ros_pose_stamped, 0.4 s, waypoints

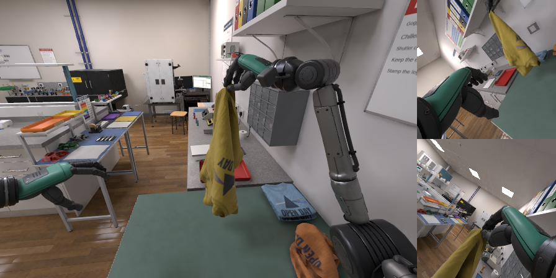R 579 -111 1480, 66 39 -65, 55 33 76, 0, tips 15 45 121, 18 60 127, 4 59 126, -13 51 121, -28 53 110. L 469 276 1233, 42 -40 -82, -59 57 -58, 80, tips 15 1 125, 21 -94 125, 4 -94 125, -13 -95 122, -27 -92 108. Base. Head -5 25. Camera 92 -8 1548, 90 -8 -42, -9 -100 0
right_pose: {position: {x: 0.5793, y: -0.1106, z: 1.4804}, orientation: {x: 0.447, y: 0.789, z: 0.366, w: 0.209}}
right_gripper: {position: 0.0000}
right_thumb: {thumb_x: 0.0150, thumb_y: 0.0450, thumb_z: 0.1214}
right_index: {index_x: 0.0182, index_y: 0.0597, index_z: 0.1265}
right_middle: {middle_x: 0.0041, middle_y: 0.0592, middle_z: 0.1261}
right_ring: {ring_x: -0.0126, ring_y: 0.0508, ring_z: 0.1214}
right_little: {little_x: -0.0275, little_y: 0.0528, little_z: 0.1095}
left_pose: {position: {x: 0.4693, y: 0.2758, z: 1.2330}, orientation: {x: -0.372, y: 0.878, z: -0.277, w: 0.120}}
left_gripper: {position: 0.0798}
left_thumb: {thumb_x: 0.0150, thumb_y: 0.0011, thumb_z: 0.1247}
left_index: {index_x: 0.0213, index_y: -0.0937, index_z: 0.1254}
left_middle: {middle_x: 0.0038, middle_y: -0.0939, middle_z: 0.1251}
left_ring: {ring_x: -0.0128, ring_y: -0.0949, ring_z: 0.1216}
left_little: {little_x: -0.0267, little_y: -0.0921, little_z: 0.1081}
base: {forward: 0.0000, left: 0.0000, turn_left: 0.000}
head: {pan: -0.086, tilt: 0.436}

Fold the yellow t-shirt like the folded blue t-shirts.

right_pose: {position: {x: 0.5793, y: -0.1109, z: 1.4806}, orientation: {x: 0.447, y: 0.789, z: 0.366, w: 0.209}}
right_thumb: {thumb_x: 0.0186, thumb_y: 0.0668, thumb_z: 0.1106}
right_index: {index_x: 0.0197, index_y: 0.0393, index_z: 0.1182}
right_middle: {middle_x: 0.0045, middle_y: 0.0497, middle_z: 0.1214}
right_ring: {ring_x: -0.0126, ring_y: 0.0507, ring_z: 0.1214}
left_pose: {position: {x: 0.4692, y: 0.2758, z: 1.2330}, orientation: {x: -0.372, y: 0.878, z: -0.277, w: 0.120}}
left_gripper: {position: 0.0795}
left_thumb: {thumb_x: 0.0151, thumb_y: 0.0010, thumb_z: 0.1248}
left_index: {index_x: 0.0213, index_y: -0.0939, index_z: 0.1254}
left_middle: {middle_x: 0.0039, middle_y: -0.0941, middle_z: 0.1251}
left_ring: {ring_x: -0.0127, ring_y: -0.0951, ring_z: 0.1216}
left_little: {little_x: -0.0274, little_y: -0.0954, little_z: 0.1066}
base: {forward: 0.0000, left: -0.0002, turn_left: 0.000}
head: {pan: -0.087, tilt: 0.438}
